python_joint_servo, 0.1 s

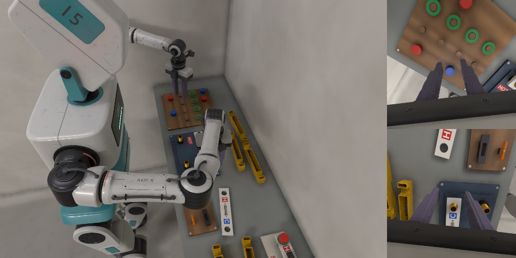R joints 85 10 -95 84 -94 84 -16, 455 11 83, 1 0 -100, -100 -2 -1, 56. L joints 72 88 -78 115 -93 85 -104, 356 429 108, 0 0 -100, 75 -66 0, 39. Torso joints 387. Base. Camera 325 -643 991, 6 68 -73, 99 -10 -2
right.servo_j([1.490, 0.167, -1.655, 1.472, -1.647, 1.460, -0.283])
right.gripper.move(0.056)
left.servo_j([1.258, 1.530, -1.367, 2.013, -1.629, 1.477, -1.807])
left.gripper.move(0.039)
torso.move(0.387)
base.move(0.000, 0.000, 0.000)

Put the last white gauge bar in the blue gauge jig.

right.servo_j([1.495, 0.343, -1.658, 1.566, -1.642, 1.463, -0.313])
left.servo_j([1.258, 1.529, -1.367, 2.012, -1.630, 1.478, -1.806])
